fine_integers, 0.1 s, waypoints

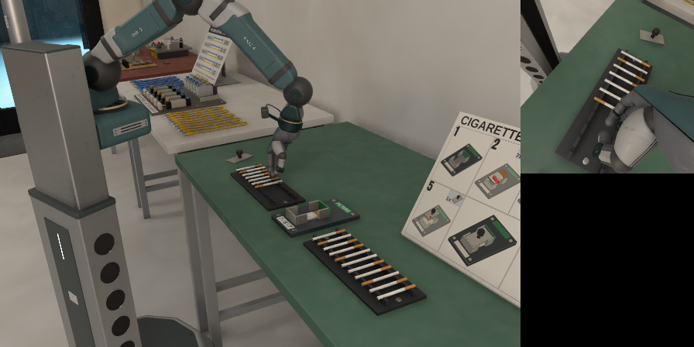R 257 -447 59, -46 -29 -84, 41 77 -49, 4, tips 18 33 106, 18 61 108, 6 44 75. Base. Camera -686 -1253 590, 68 62 -38, 66 -75 -6
25665,-44658,5926,-7457,-25884,5949,431,1773,3324,10635,1794,6120,10774,611,4390,7472,0,0,0

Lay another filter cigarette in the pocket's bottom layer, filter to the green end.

28984,-36594,5840,-6706,-25785,6181,447,1773,3272,10629,1759,6115,10845,603,4397,7469,-4,0,2
